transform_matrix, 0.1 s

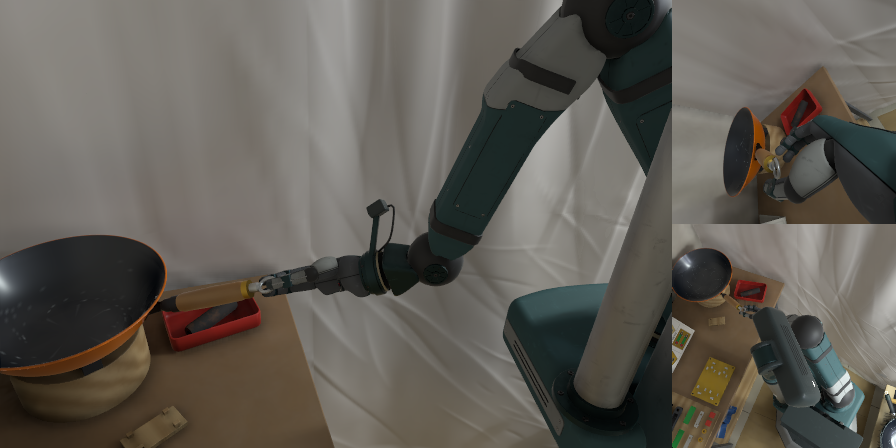R 171 541 1002, -27 96 2, 73 22 -65, 36, tips 15 21 125, 24 72 125, 7 72 125. Base. Camera -425 505 1468, 85 -8 -52, -9 -100 1
matrix: 0.632 0.725 -0.274 0.171 0.166 0.219 0.962 0.541 0.757 -0.653 0.018 1.002; gripper: 0.036; thumb: 0.015 0.021 0.125; index: 0.024 0.072 0.125; middle: 0.007 0.072 0.125
base: 0.000 0.000 0.000

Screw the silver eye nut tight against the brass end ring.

matrix: 0.217 0.899 -0.379 0.172 0.313 0.304 0.900 0.541 0.925 -0.314 -0.215 1.003; gripper: 0.035
